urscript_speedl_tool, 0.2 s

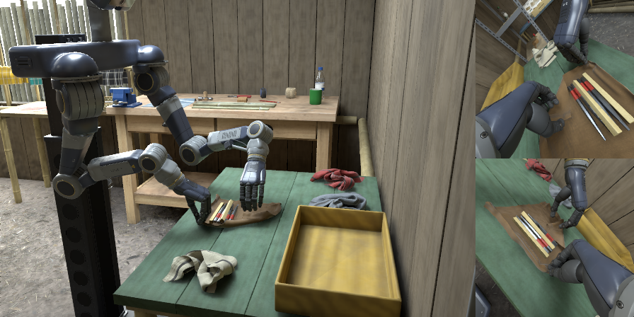R -130 549 1129, 3 100 1, 100 -3 9, 0, tips 13 44 125, 21 53 126, 4 48 126, -13 47 122, -28 49 109. L 21 534 1191, 0 100 -3, 26 3 97, 32, tips 15 -23 124, 21 -70 126, 4 -71 125, -13 -71 121, -28 -73 109. Base. Camera 580, -1 30 95, 100 2 0

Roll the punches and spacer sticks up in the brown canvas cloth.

speedl(in_tool([0.000, 0.000, 0.000, 0.00, 0.00, 0.00]), a=5) # right
rq_move(255) # right
set_thumb([0.000, 0.000, 0.000]) # right
set_index([0.000, 0.000, 0.000]) # right
set_middle([0.000, 0.000, 0.000]) # right
set_ring([0.000, 0.000, 0.000]) # right
set_little([0.000, 0.000, 0.000]) # right
speedl(in_tool([0.002, -0.002, 0.026, 0.00, 0.00, 0.00]), a=5) # left
rq_move(169) # left
set_thumb([0.000, 0.000, 0.000]) # left
set_index([0.000, 0.000, 0.000]) # left
set_middle([0.000, 0.000, 0.000]) # left
set_ring([0.000, 0.000, 0.000]) # left
set_little([0.000, 0.000, 0.000]) # left
set_base([0.000, 0.000, 0.00])
